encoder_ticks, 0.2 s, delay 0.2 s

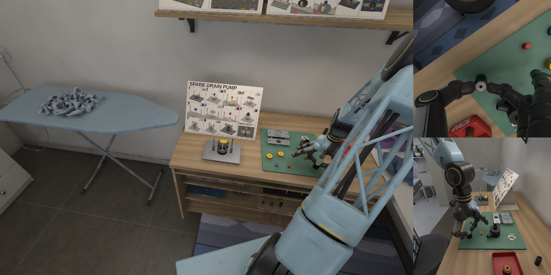R joints 57 39 9 108 -10 34 -73, 466 -491 851, 0 0 -100, 85 52 0, 21, tips 0 -25 158, 30 107 170, 0 19 161, -30 111 168. Torso joints 485. Camera 19 183 1638, 68 -17 -71, -24 -97 0
2701,2492,2151,3271,1933,2439,1215,21,0,-25,158,30,107,170,0,19,161,-30,111,168,485

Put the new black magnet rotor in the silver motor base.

2706,2470,2157,3270,1938,2464,1210,6,0,-16,154,30,96,175,0,5,154,-30,99,174,485
